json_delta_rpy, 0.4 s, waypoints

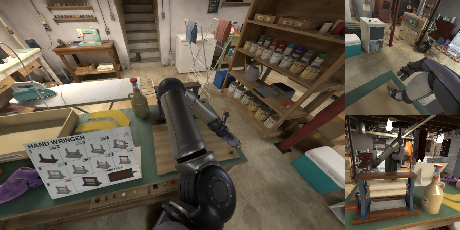R 8 -543 116, -19 -48 -86, -93 36 1, 30, tips 12 18 105, 20 61 105, 5 61 105, -8 34 55. Base. Head -56 46. Camera 95 -69 682, 39 -58 -72, -83 -56 0

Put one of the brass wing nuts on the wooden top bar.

{"arm": {"position": {"x": -15.9, "y": 24.0, "z": -48.5}, "rotation": {"roll": 1.1, "pitch": -0.5, "yaw": -6.5}, "grip": 0.37, "thumb": {"thumb_x": 0.1, "thumb_y": -0.1, "thumb_z": 0.0}, "index": {"index_x": 0.1, "index_y": -0.1, "index_z": -0.9}, "middle": {"middle_x": 0.1, "middle_y": -0.3, "middle_z": 0.4}, "ring": {"ring_x": 0.0, "ring_y": 0.1, "ring_z": 0.7}}, "base": {"forward": 0.1, "left": 0.1, "turn_left": 0.0}}
